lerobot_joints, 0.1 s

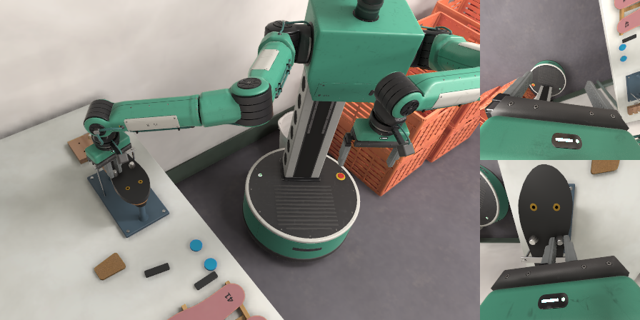R joints 104 15 100 81 75 79 41, 451 -740 177, 1 -1 -100, 72 -69 1, 16. L joints 117 2 -93 72 -64 96 -109, 570 -98 386, 0 0 -100, 0 -100 0, 110. Torso joints 607. Base. Camera 1189 -475 1125, -64 8 -77, 3 100 7
{"right_j1.pos": 103.6, "right_j2.pos": 14.7, "right_j3.pos": 100.0, "right_j4.pos": 80.6, "right_j5.pos": 75.1, "right_j6.pos": 78.7, "right_j7.pos": 41.0, "right_grip.pos": 15, "left_j1.pos": 116.9, "left_j2.pos": 2.3, "left_j3.pos": -92.8, "left_j4.pos": 72.4, "left_j5.pos": -63.9, "left_j6.pos": 96.4, "left_j7.pos": -109.1, "left_grip.pos": 100, "t1.pos": 606.5, "forward.pos": 0.0, "left.pos": 0.0, "turn_left.pos": 0.0}

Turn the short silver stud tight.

{"right_j1.pos": 101.9, "right_j2.pos": 14.4, "right_j3.pos": 98.3, "right_j4.pos": 80.4, "right_j5.pos": 77.0, "right_j6.pos": 81.1, "right_j7.pos": 68.2, "right_grip.pos": 9, "left_j1.pos": 116.9, "left_j2.pos": 2.4, "left_j3.pos": -92.8, "left_j4.pos": 72.4, "left_j5.pos": -63.9, "left_j6.pos": 96.4, "left_j7.pos": -109.1, "left_grip.pos": 100, "t1.pos": 606.5, "forward.pos": 0.0, "left.pos": 0.1, "turn_left.pos": 0.0}
